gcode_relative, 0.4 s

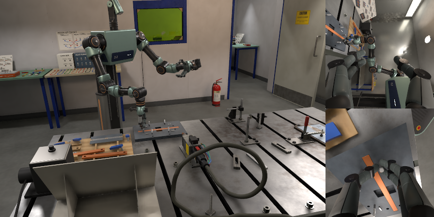R 501 -224 48, -2 2 -100, -48 87 3, 0, tips 0 -9 145, 12 7 146, -12 8 147. L 546 144 370, -6 -100 -4, -7 -3 100, 64, tips 0 41 146, 12 -40 147, -12 -40 147. Base. Camera 1552 -1293 707, -59 73 -34, 78 62 -4

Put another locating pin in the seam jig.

T1 G91 G1 X-0.2 Y0.2 Z-6.2
T2 G91 G1 X0.0 Y0.0 Z0.0 A0.0 B0.0 C0.0 S63.9
